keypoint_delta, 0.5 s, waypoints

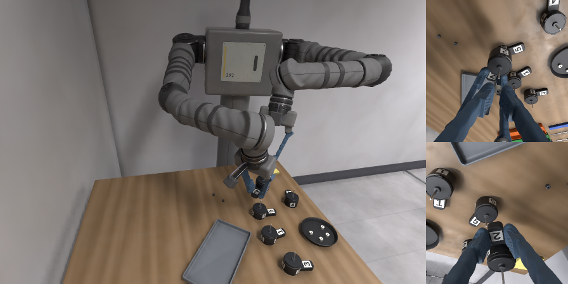R 150 457 524, 21 93 29, -81 0 59, 21. L 173 380 554, -15 93 -33, 91 0 -41, 9. Camera 560, 2 49 87, 100 -4 0

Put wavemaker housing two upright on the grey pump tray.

R500500500483499512516500488 L500505500496501501504501498
